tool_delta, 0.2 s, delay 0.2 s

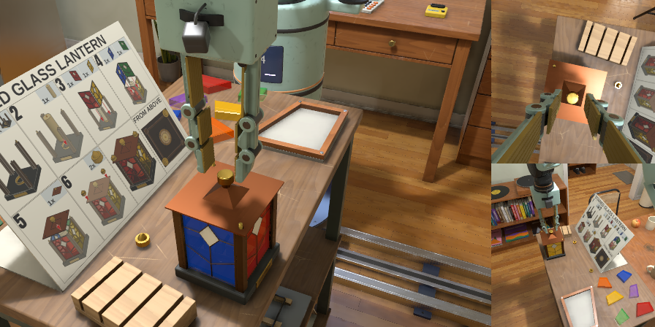R -34 398 551, 0 100 0, -92 0 39, 44. Camera 1472, -1 60 80, 100 1 0

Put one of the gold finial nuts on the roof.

R507580479501499450500
